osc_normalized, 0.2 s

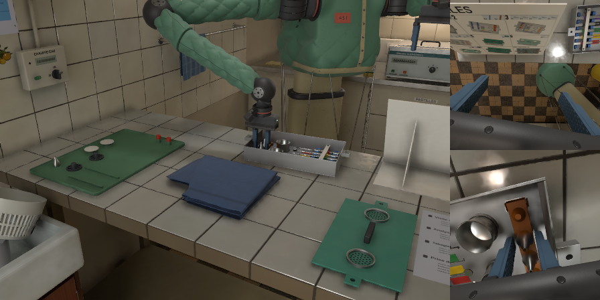R 439 -460 33, 0 0 -100, -59 -80 0, 31. L 657 4 397, 0 0 -100, -81 -59 0, 110. Base. Camera 1707 -849 589, -90 18 -40, 20 98 0

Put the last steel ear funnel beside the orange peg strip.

[0.004, -0.001, 0.142, 0.000, 0.000, 0.000, 0.43, 0.000, 0.000, 0.000, 0.000, 0.000, 0.000, -1.00, 0.000, 0.000, 0.000]
